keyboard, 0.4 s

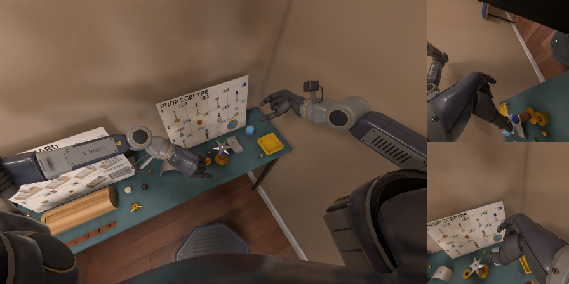R 176 437 405, -70 70 10, 14 0 99, 35, tips 15 13 125, 15 81 126, 6 44 74, -10 40 66, -21 39 60. L -50 571 259, 46 78 41, -68 2 73, 72, tips 15 12 123, 15 -106 124, 6 -44 75, -10 -40 66, -21 -39 60. Base. Camera 1572, 0 85 53, 100 0 0

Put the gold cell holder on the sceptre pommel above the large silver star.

L> d19 f14 w44 k28 q44 l19 x1
